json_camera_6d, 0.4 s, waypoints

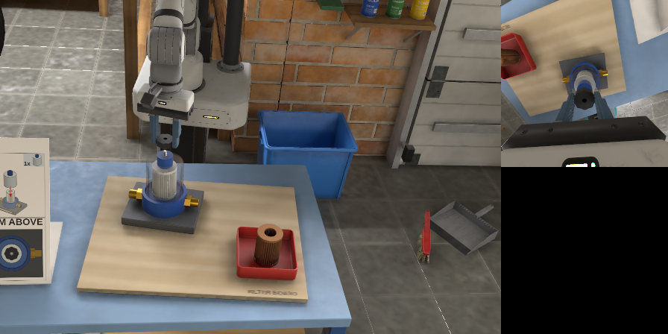R -188 -61 1327, -9 80 59, -98 -19 10, 36. Base. Camera 972, 10 -80 -59
{"arm": {"position": [-0.188, -0.061, 1.327], "rotation": [-0.194, 0.564, -0.802, -0.977, -0.188, 0.104], "gripper": 0.036}, "base": [0.000, 0.000, 0.000]}

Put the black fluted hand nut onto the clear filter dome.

{"arm": {"position": [-0.188, -0.057, 1.330], "rotation": [-0.195, 0.565, -0.802, -0.977, -0.188, 0.105], "gripper": 0.001}, "base": [0.000, 0.000, 0.000]}
